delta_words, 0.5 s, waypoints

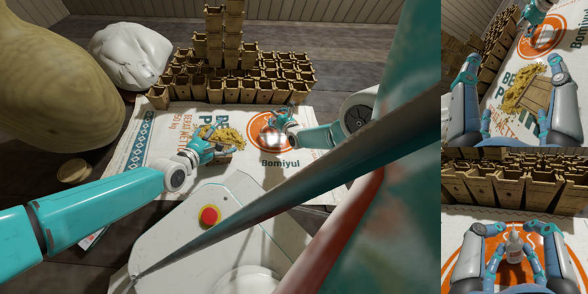R 259 511 482, -11 42 90, 74 64 -21, 41, tips 0 -27 123, 27 0 123, 0 28 123, -28 0 123. L -17 417 282, 50 44 75, 83 0 -55, 126, tips 0 73 123, 73 0 123, 0 -73 123, -73 0 123. Camera 571, 0 86 52, 100 0 0

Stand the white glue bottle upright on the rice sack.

R right 1 down 2 near 1 close 15t500500500i500500500m500489496r512500496 L right 0i500500500r500500499
